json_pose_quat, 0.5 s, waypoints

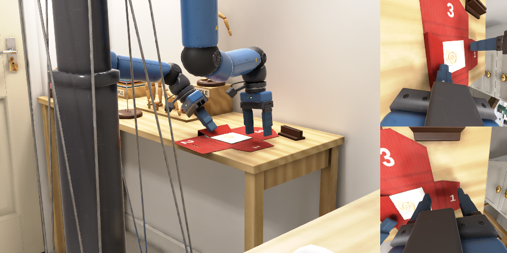R 386 -221 42, -3 -11 -99, -29 -95 12, 67. L 386 -50 31, 9 -65 -75, -51 -68 53, 0. Base. Camera -1030 -946 470, 80 55 -25, 57 -82 -2
{"right": {"position": [0.386, -0.221, 0.042], "rotation": [0.058, 0.987, -0.149, -0.008], "gripper": 0.067}, "left": {"position": [0.386, -0.050, 0.031], "rotation": [0.325, 0.907, -0.231, 0.131], "gripper": 0.000}, "base": [0.000, 0.000, 0.000]}

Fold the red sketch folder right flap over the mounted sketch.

{"right": {"position": [0.364, -0.280, 0.028], "rotation": [0.099, 0.985, -0.136, -0.025], "gripper": 0.000}, "left": {"position": [0.387, -0.050, 0.026], "rotation": [0.322, 0.909, -0.232, 0.131]}}
